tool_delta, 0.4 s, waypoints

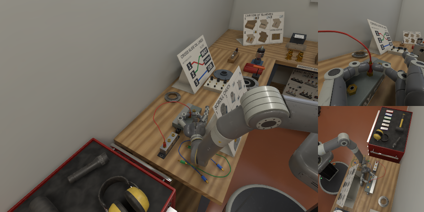R 150 708 735, -3 -1 100, 100 0 3, 5, tips 0 -16 158, 30 95 177, 0 12 161, -30 95 176. Camera 783, -3 66 75, 100 4 0

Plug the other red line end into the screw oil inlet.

R490500499500499500495t500522485i500500500m500466473r500500500
